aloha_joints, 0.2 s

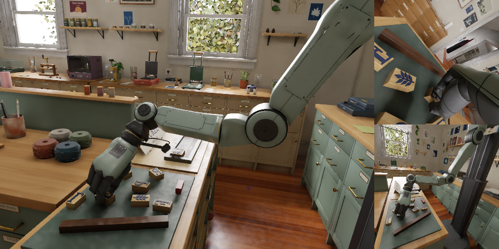R joints 7 20 73 43 -75 -99, 673 70 891, 36 3 -93, 15 99 9, 13, tips 19 33 149, 21 77 151, 8 52 89, -14 48 79. Torso joints 779. Base. Camera 331 595 1305, 20 -93 -31, -97 -22 4
[0.119, 0.344, 1.274, 0.747, -1.302, -1.735, 0.11, 0.019, 0.033, 0.149, 0.021, 0.077, 0.151, 0.008, 0.052, 0.089, -0.014, 0.048, 0.079, 0.779, 0.000, 0.000, 0.000]

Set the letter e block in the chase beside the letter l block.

[0.116, 0.330, 1.309, 0.736, -1.298, -1.685, 0.00, 0.020, 0.042, 0.146, 0.022, 0.069, 0.148, 0.008, 0.052, 0.086, -0.014, 0.049, 0.077, 0.779, 0.000, 0.000, 0.000]
